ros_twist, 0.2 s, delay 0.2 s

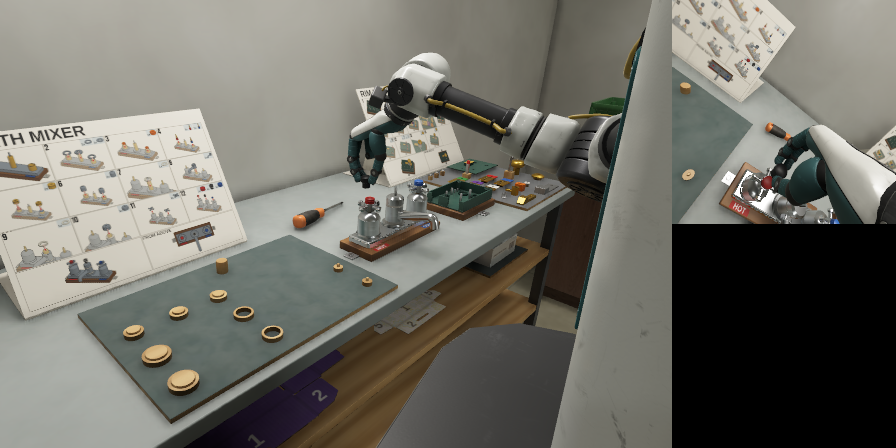R 490 -559 162, 0 0 -100, 98 -21 0, 14, tips 15 32 124, 24 61 126, 6 62 125, -10 43 56, -22 41 51. Base. Camera 79 219 434, 48 -78 -39, -85 -53 2

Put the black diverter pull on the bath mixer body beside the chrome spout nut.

twist: {linear: {x: -0.050, y: -0.147, z: 0.008}, angular: {x: 0.00, y: 0.00, z: 0.00}}
gripper: {position: 0.000}
thumb: {thumb_x: -0.008, thumb_y: 0.000, thumb_z: 0.001}
index: {index_x: 0.000, index_y: 0.000, index_z: 0.000}
middle: {middle_x: 0.000, middle_y: 0.000, middle_z: 0.000}
ring: {ring_x: 0.000, ring_y: 0.000, ring_z: 0.000}
little: {little_x: 0.000, little_y: 0.000, little_z: 0.000}
cmd_vel: {linear: {x: 0.000, y: 0.000}, angular: {z: 0.00}}
